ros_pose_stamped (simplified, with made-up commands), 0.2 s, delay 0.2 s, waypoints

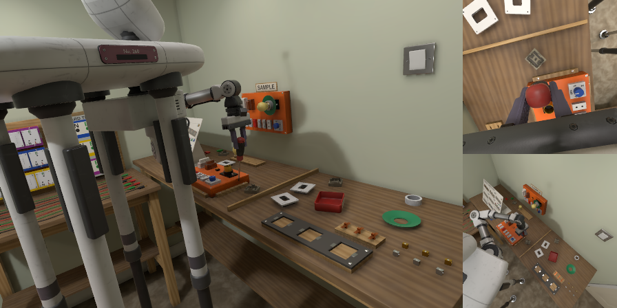R 538 -83 199, -3 -6 -100, -92 38 0, 32. Base. Camera -395 -673 465, 80 54 -26, 53 -84 -13
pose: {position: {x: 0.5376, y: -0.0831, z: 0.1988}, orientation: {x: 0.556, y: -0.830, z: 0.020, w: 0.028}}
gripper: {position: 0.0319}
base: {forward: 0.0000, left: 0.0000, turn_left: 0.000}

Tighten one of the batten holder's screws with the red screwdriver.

pose: {position: {x: 0.5552, y: -0.0435, z: 0.2048}, orientation: {x: 0.557, y: -0.831, z: -0.001, w: -0.004}}
gripper: {position: 0.0273}
base: {forward: -0.0004, left: 0.0004, turn_left: 0.000}
